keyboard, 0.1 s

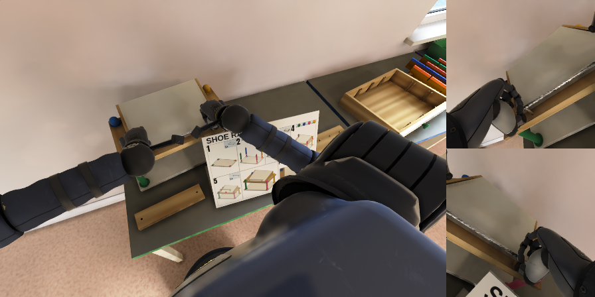R -53 538 465, -12 97 23, -46 -26 85, 0, tips 17 40 105, 20 51 107, 7 44 68, -10 42 60, -21 40 55. L -248 538 359, -12 97 23, 46 26 -85, 0, tips 17 -40 106, 20 -51 108, 7 -44 67, -10 -41 59, -21 -40 54. Base. Head -40 56. Camera 765, 0 83 55, 100 0 0

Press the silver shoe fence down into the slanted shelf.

R> r8 thumb -1 -7 3 index -1 7 2 middle 0 -1 2 ring 0 0 1 little 0 0 1 L> r7 thumb -1 7 3 index -1 -7 3 middle 0 0 2 ring 0 1 2
